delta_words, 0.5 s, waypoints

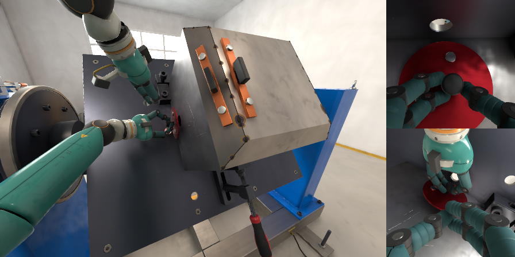R -119 45 385, 10 70 71, -67 -48 57, 0, tips 0 -6 144, 12 2 146, -12 3 146. L -99 159 494, 63 13 77, -29 -87 39, 12, tips 0 19 145, 12 -14 147, -12 -7 146. Base. Head 0 20. Camera 1064, 0 34 94, 100 0 0

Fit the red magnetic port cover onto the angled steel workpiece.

R right 0 open 1t500500500i500499499m500498499 L right 10 up 3 away 2 ccw 1 tipright 1 close 12t500477490i500522490m500515492 B500500500
